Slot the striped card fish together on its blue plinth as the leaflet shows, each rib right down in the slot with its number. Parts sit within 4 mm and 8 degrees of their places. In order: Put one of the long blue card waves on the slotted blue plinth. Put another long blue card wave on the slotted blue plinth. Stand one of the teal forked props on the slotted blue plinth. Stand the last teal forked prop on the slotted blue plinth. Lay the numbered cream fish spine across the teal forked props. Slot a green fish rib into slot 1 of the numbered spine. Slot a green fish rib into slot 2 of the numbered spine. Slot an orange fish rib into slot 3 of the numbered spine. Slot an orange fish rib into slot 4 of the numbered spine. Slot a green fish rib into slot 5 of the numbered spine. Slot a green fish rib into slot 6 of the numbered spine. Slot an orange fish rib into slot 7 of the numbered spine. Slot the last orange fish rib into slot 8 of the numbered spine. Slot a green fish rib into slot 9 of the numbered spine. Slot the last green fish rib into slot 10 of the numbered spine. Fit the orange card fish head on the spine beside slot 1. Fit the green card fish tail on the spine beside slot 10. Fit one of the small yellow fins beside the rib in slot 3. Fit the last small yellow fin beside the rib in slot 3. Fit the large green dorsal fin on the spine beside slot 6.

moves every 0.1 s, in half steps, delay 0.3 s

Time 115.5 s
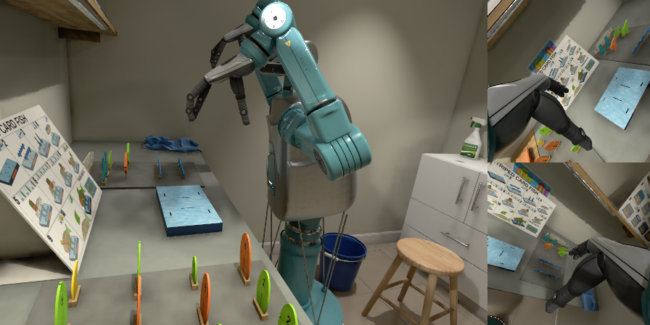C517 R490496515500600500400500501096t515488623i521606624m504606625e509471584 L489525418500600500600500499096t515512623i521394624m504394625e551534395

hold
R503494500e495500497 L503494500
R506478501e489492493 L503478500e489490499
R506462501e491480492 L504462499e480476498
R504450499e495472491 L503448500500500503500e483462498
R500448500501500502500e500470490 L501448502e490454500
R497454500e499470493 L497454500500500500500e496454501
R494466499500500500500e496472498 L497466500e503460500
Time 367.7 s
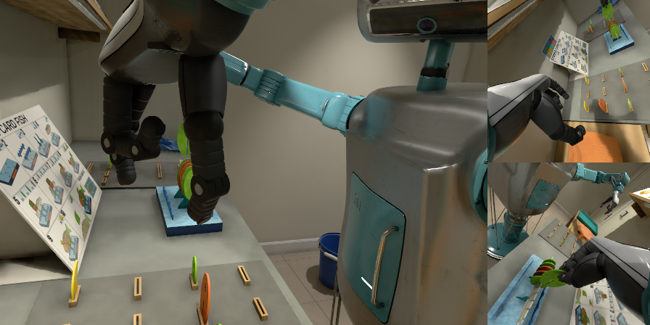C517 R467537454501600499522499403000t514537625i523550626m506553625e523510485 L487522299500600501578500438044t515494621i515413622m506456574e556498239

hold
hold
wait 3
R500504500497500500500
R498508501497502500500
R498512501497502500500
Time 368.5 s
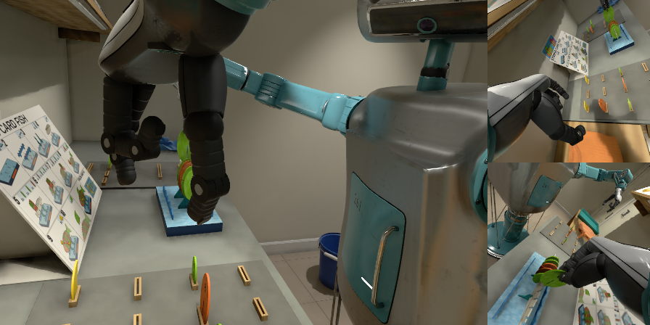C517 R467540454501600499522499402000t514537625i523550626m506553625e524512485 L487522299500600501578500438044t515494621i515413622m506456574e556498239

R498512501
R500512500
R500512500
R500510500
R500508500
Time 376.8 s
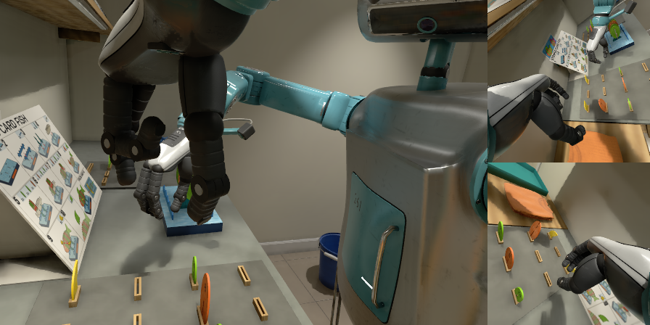C517 R472560364497600497429495429023t515528624i523566625m507565625e503508455 L487522299500600500578500438044t515494621i515413622m506456574e556498239

R508510391500534503500e491496367
R508510394500534503500e502502368
R507512400500532503500e509532376
R508518410498528501500e513560388
R505530432498522501500e515556416
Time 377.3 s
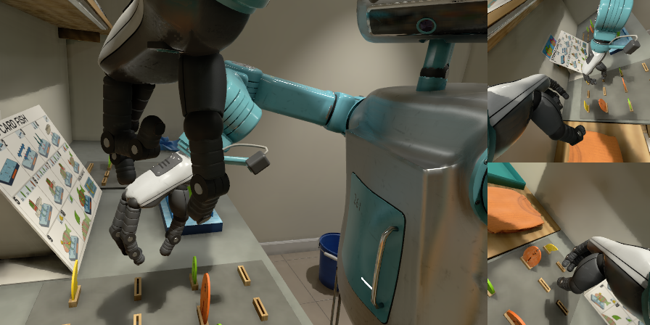C517 R474562336495600498411494455023t515528624i523566625m507565625e498507422 L487522299500600500578500438044t515494621i515413622m506456574e556497239

R502536458500514500500
R499534480
R498526494e502526493
R498514501498500501500
hold
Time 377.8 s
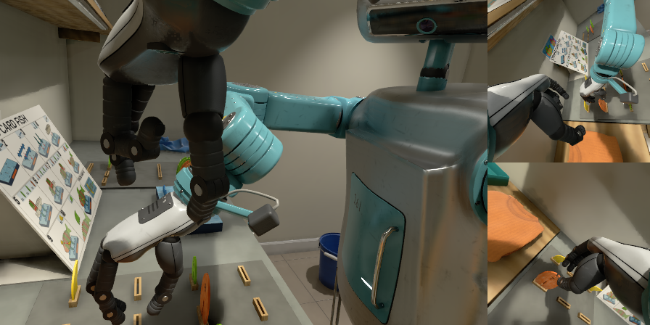C517 R475569321494600499405494470023t515528624i523566625m507565625e502518402 L487522299500600500578500438044t515494621i515413622m506456574e556498239

R500500500
hold
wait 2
R498506501t500504500i500497500m500495500
R497512500
R496518498t500504500i500497500m500495500
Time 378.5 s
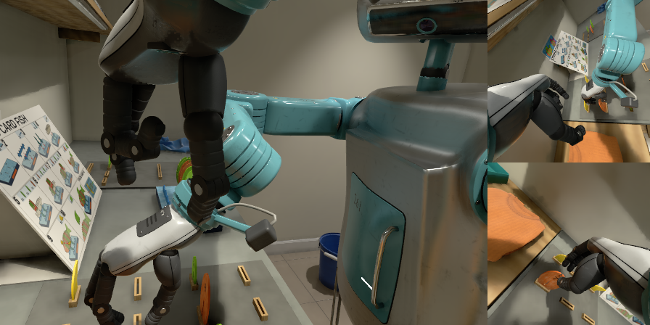C517 R475571321494600498405494470023t515528624i523566625m507565625e501521403 L487522299500600501578500438044t515494621i515413622m506456574e556498239

R498522497t500503500i500497500m500495500e502524496
R497520500t500503500i500497500m500495500e502528499
R498514501t500503500i500497500m500495500e501524502
R498506501t500503500i500496500m500495500
Rt500503500m500495500
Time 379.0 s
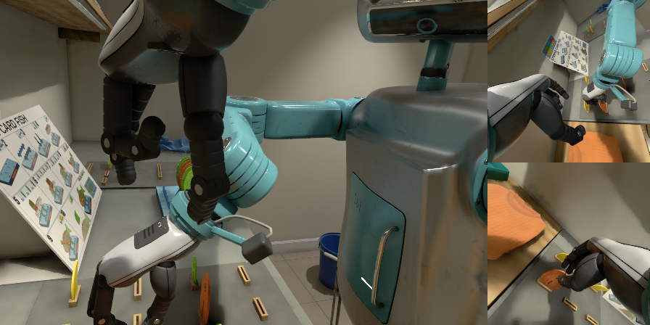C517 R474576320494600498405494470011t515533624i523561625m507557625e502525402 L487522299500600501578500438044t515494621i515413622m506456574e556498239

Rt500503501i500496501m500496500
Rt500502500i500496500
Rt500499500i500495500m500500499
Rt500503499i500499499m500498499
Rt501506498i500499499m499497498
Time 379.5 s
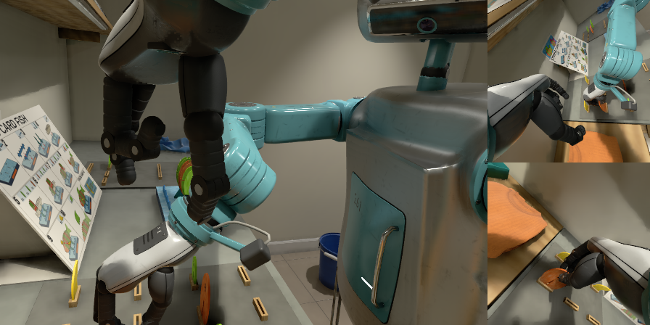C517 R474576320494600498405494470003t515536625i523556626m507552626e502527402 L487522299500600501578500438044t515494621i515413622m506456574e556497239

hold
Rt500505499
Rm500496499
Rt500504499
hold
hold
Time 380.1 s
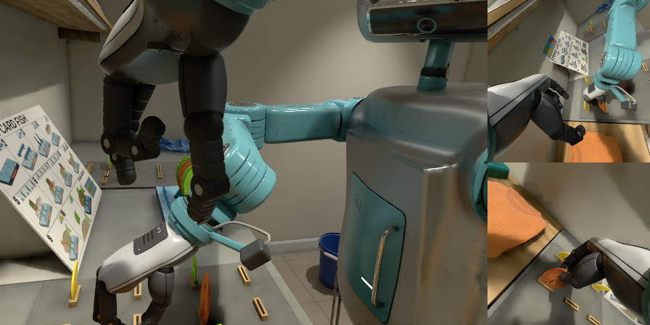C517 R474576320494600498405494470000t515538624i524553625m506552626e502527403 L487522299500600501578500438044t515494621i515413622m506456574e556498239

hold
R503500500
R504500502
R507496502
R506490501
R503482500
R501470502
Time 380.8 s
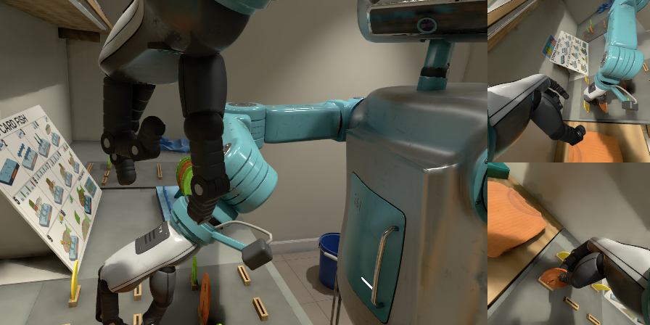C517 R475576321494600498405494470000t515537624i524553625m507552626e502526403 L487522299500600501578500438044t515494621i515413622m506456574e556498239

R501458507500498500500
R499450524500494500500
R496448547502488499500
R495450571502482499500
R493454587500476500500e481476607
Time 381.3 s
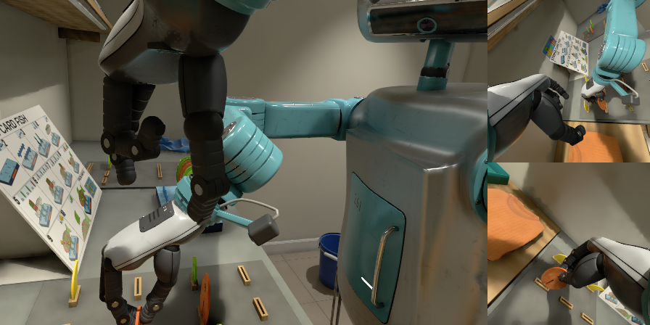C517 R475568323494600498405493468000t515537624i524554625m506551626e501522406 L487522299500600501578500438044t515494621i515413622m506456574e556498239

R493456597500472500500
R493456600502472499500
R493458600500472497500
R492458599500472497500
R492456599502472499500e525488608
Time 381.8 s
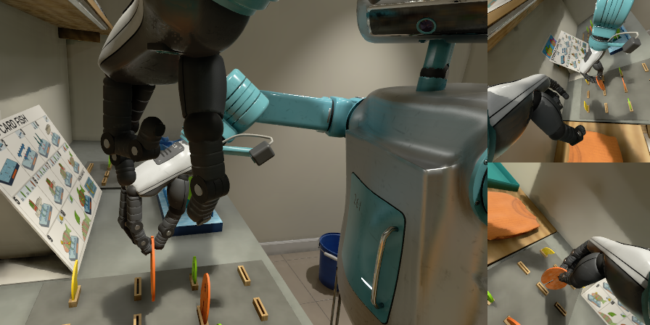C517 R474555345494600497414493449000t515537624i524554625m506551626e497517432 L487522299500600501578500438044t515494621i515413622m506456574e556498239

R493456600502472499500e532484602
R493456600500472500500
R492458599499472498500
R491460594500474497500
R492464586502476499500
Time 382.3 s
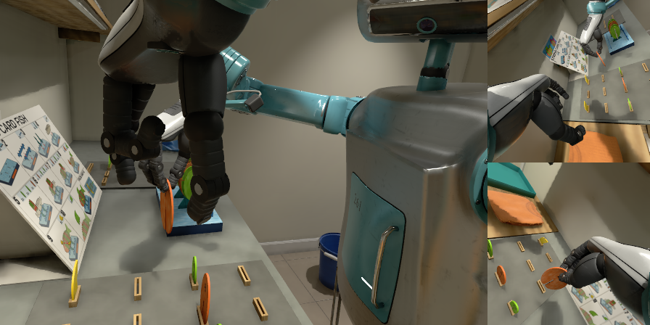C517 R472544371495600496430493429000t515537624i524554625m506551626e504515460 L487522299500600501578500438044t515494621i515413622m506456574e556498239

R495472565502482499500
R496482544502488499500
R496492521
hold
R500500500
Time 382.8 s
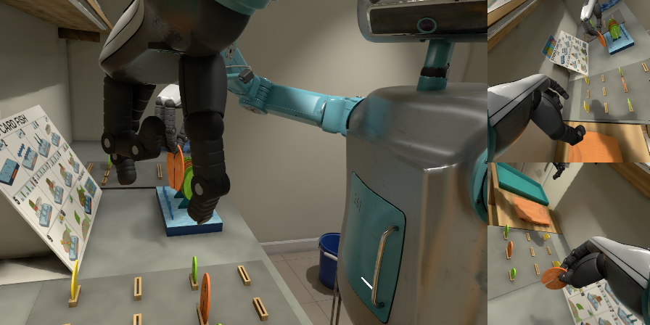C517 R471535390496600495444494417000t515537624i524554625m506551626e513515474 L487522299500600501578500438044t515494621i515413622m506456574e556498239

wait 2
B498497503
B491488514
B482476528
B474465541
B469458549
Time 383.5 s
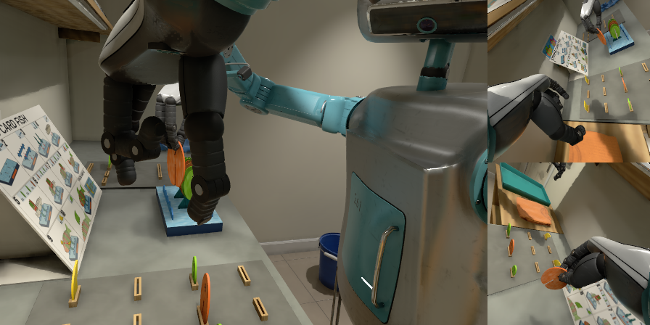C517 R471535391497600496445495417000t515537624i524554625m506551626e513515475 L487522299500600501579500439044t515494621i515413622m506456574e559497240

B467455552
B468457550
Ri499498500m500498499 B472463543
B479472533
B488484519
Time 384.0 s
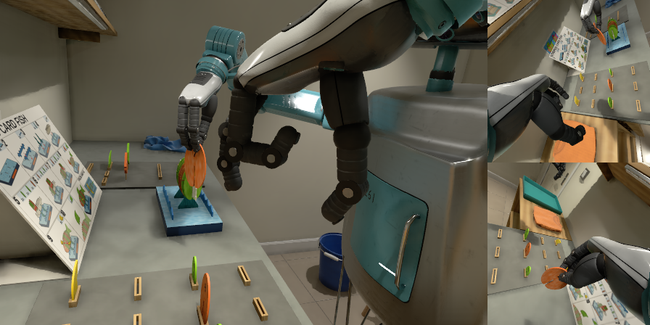C517 R483535391498600495460494409000t515537624i524554625m506551626e510515481 L515522304500600501588500453044t515494621i515413622m506456574e597498258

hold
hold
hold
hold
hold
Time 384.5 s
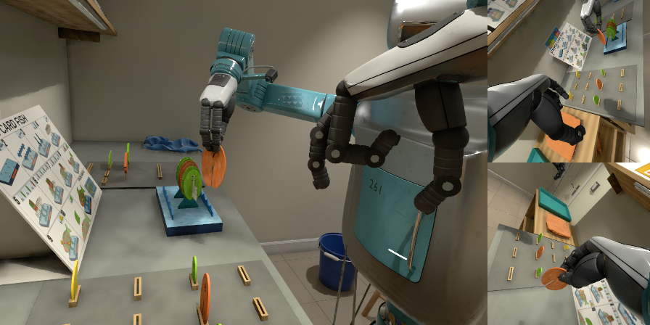C517 R489535393498600495467494406000t515537624i523554625m507551626e508515484 L528522308500600500592500460044t515494621i515413622m506456574e610498267

hold
hold
R496494511500496500500
R491488527500492500500
R481480551500486500500
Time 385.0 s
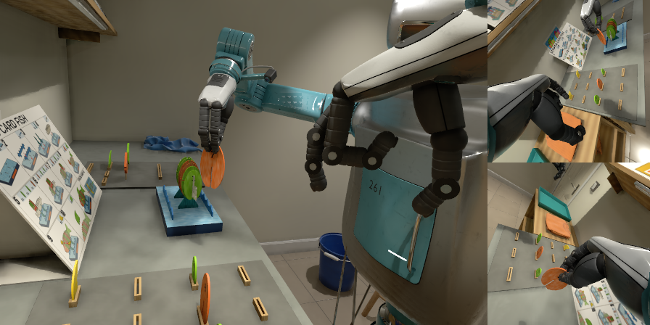C517 R489535392498600495467494406000t515537624i523554625m507551626e508515484 L528522307500600501592500460044t515494621i515413622m506456574e610497267

R474478570500480500500
R469482583500474500500
R467490593502472499500
R465496597502472499500
R463498598500470500500
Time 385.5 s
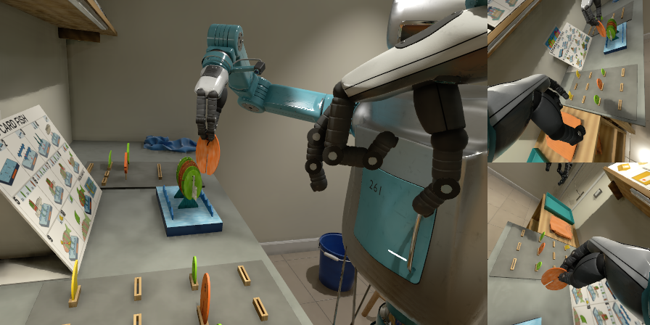C517 R484531406498600494481494402000t515537624i523554625m507551626e512516491 L528522307500600501592500460044t515494621i515413622m506456574e610498267

R463500598500470500500e515502522
R463500598502470499500e511496514
R463500595502470499500e501492502
R463502595503470500500
R464504593503472500500
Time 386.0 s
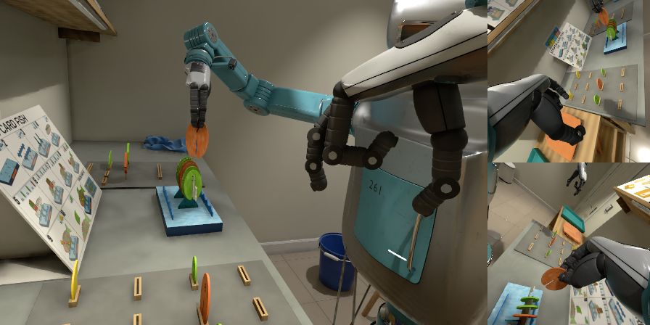C517 R475530432501600494508494401000t515537624i523554625m507551626e517518498 L528522307500600501592500460044t515494621i515413622m506456574e610497267

R467508587503474500500
R474522570503478500500
R482534548503484500500
R489542524
R496542508
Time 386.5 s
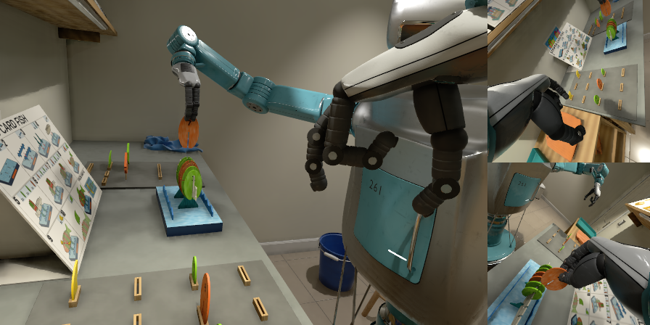C517 R466532455502600494532493405000t515537624i523554625m507551626e515516496 L528522307500600501592500460044t515494621i515413622m506456574e610497267

R500532503
R500520500
hold
hold
R500500500
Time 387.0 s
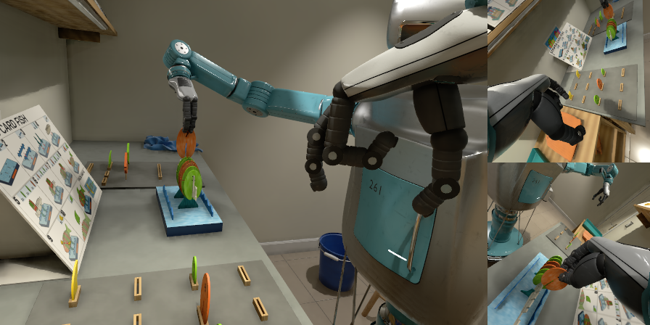C517 R465541459502600495535494406000t515537624i523554625m507551626e515520497 L528522307500600501592500460044t515494621i515413622m506456574e610497267

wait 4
R502500499
hold
hold
hold
R498502501498494497500
R498504501495486497500
R497506500493480495500
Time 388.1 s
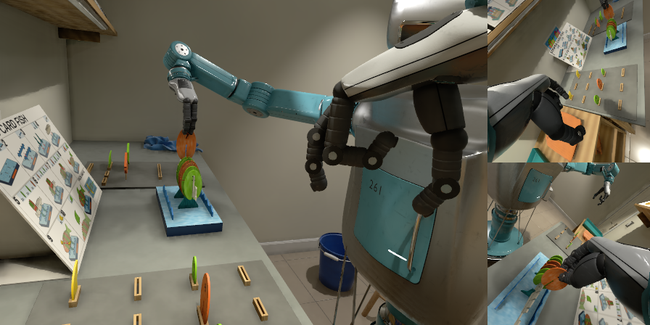C517 R465541458502600495535494406000t515537624i523554625m507551626e515520497 L528522307500600501592500460044t515494621i515413622m506456574e610497267

R498510501495480494500e487484477
R498516501499486496500
R498520501
R500530500
R500534500
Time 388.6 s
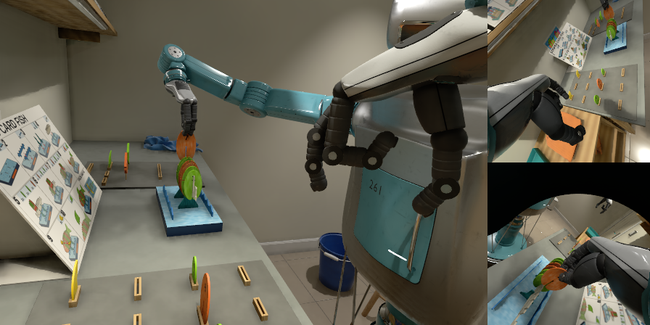C517 R465543459507599491546489412000t515537624i523554625m507551626e512518492 L528522307500600501592500460044t515494621i515413622m506456574e610497267

R501530502
R500522500
hold
hold
R500500500
